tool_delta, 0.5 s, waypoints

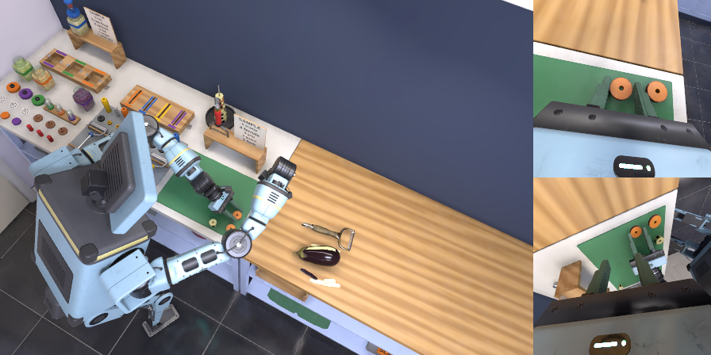R 52 1431 737, -37 93 4, -53 -18 -83, 44. L -40 1586 704, 67 65 -37, -48 0 -88, 39. Base. Camera 1612, 5 87 49, 100 -5 0

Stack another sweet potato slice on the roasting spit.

R500500500 L507500494500500500492 B500500500
